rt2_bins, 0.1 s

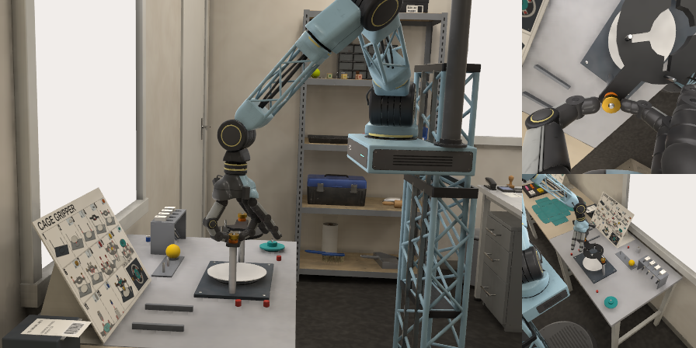R 539 331 156, 2 0 -100, -86 -51 -1, 29, tips 0 -26 157, 30 120 161, 0 27 161, -30 120 161. Base. Camera 514 1873 574, -3 -99 -15, -100 2 3

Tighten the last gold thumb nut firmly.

0 128 128 128 128 128 128 186 128 128 128 128 128 128 128 128 128 128 129 128 128 128 128
